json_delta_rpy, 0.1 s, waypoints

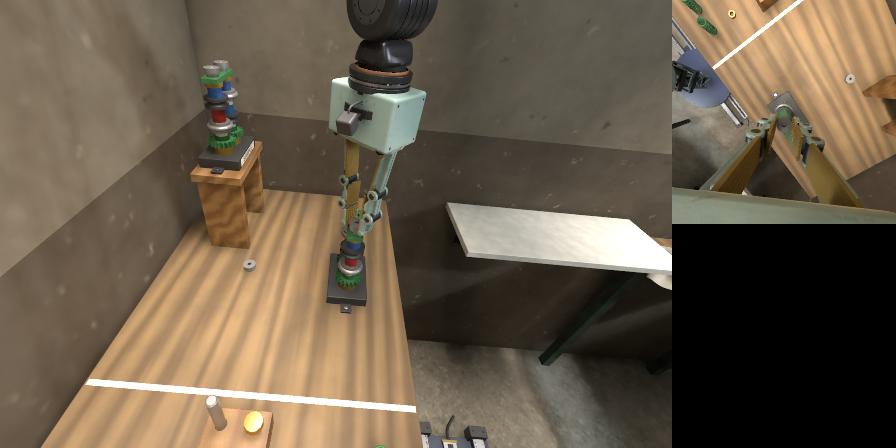R 688 193 217, 0 0 -100, 94 33 0, 29. Base. Camera 301 462 566, 68 -39 -62, -44 -89 8

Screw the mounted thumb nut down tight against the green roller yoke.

{"arm": {"position": {"x": 0.0, "y": 0.0, "z": -1.0}, "rotation": {"roll": 0.0, "pitch": 0.0, "yaw": -38.6}, "grip": 0.08}, "base": {"forward": 0.0, "left": 0.1, "turn_left": 0.0}}
